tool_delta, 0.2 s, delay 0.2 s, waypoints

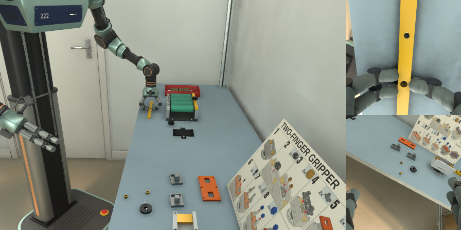R -334 403 688, 83 56 7, 35 -41 -84, 126, tips 0 -75 146, 12 74 147, -12 74 147. L -109 607 1422, -3 100 0, 100 3 1, 12, tips 0 16 128, 12 -13 130, -12 -13 130. Base. Camera 1406, 1 41 91, 100 -3 0

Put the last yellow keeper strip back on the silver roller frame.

R500500500 L500499440501500500488t500494497i500506498m500506497 B500500500
